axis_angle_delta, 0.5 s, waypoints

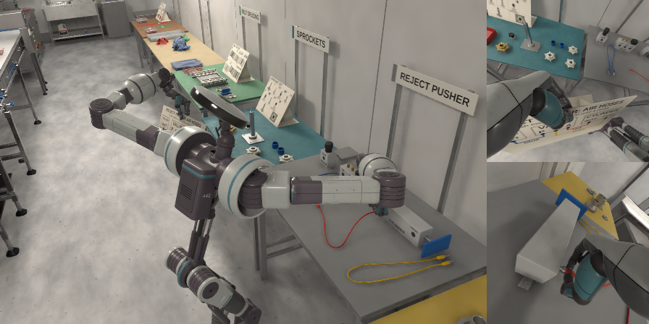R 673 -384 40, 0 9 -100, -42 -90 -8, 1, tips 25 41 133, 28 69 135, 9 56 79. L 321 643 362, -42 -57 -71, -86 0 50, 0, tips 20 -48 153, 27 -64 154, 6 -66 154. Base. Camera -732 -1092 1240, 55 66 -51, 74 -67 -6

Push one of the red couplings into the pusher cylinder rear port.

right position: 0.6 -0.3 0.0; rotation: -0.46 -0.89 0.04 0.2; gripper: 0.0; thumb: 0.4 2.0 -1.0; index: 0.3 -1.7 -1.0; middle: 0.0 -0.1 0.0
left position: 0.1 0.0 0.1; rotation: -0.11 0.99 0.06 0.2; thumb: 0.6 -3.2 -1.4; index: 0.1 2.1 -1.0; middle: 0.0 1.1 -0.5
base: 0.0 0.0 0.0
